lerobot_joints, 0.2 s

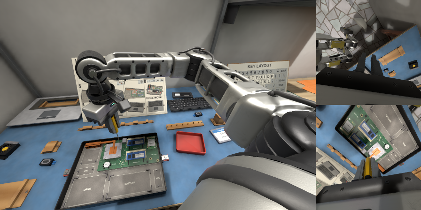R joints 89 34 -83 109 -88 97 -134, 400 -101 118, 0 0 -100, -49 87 0, 16. L joints 133 78 -109 133 -68 101 155, 288 289 197, 0 0 -100, 99 16 0, 16. Torso joints 301. Base. Head -39 39. Camera 106 -54 424, 60 -49 -63, -63 -78 0
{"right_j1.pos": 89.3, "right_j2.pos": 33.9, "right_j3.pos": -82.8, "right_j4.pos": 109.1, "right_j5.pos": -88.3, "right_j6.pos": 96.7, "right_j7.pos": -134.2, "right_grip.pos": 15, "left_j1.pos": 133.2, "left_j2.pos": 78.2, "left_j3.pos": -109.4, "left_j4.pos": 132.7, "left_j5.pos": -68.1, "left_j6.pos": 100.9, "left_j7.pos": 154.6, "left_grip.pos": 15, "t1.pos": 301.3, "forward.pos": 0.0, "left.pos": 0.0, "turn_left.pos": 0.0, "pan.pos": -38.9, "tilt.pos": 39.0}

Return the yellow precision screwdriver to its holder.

{"right_j1.pos": 88.9, "right_j2.pos": 34.0, "right_j3.pos": -83.0, "right_j4.pos": 109.2, "right_j5.pos": -88.7, "right_j6.pos": 96.4, "right_j7.pos": -110.8, "right_grip.pos": 0, "left_j1.pos": 133.2, "left_j2.pos": 78.1, "left_j3.pos": -109.4, "left_j4.pos": 132.6, "left_j5.pos": -68.1, "left_j6.pos": 100.8, "left_j7.pos": 154.6, "left_grip.pos": 15, "t1.pos": 301.0, "forward.pos": -0.1, "left.pos": 0.0, "turn_left.pos": 0.0, "pan.pos": -38.8, "tilt.pos": 39.0}
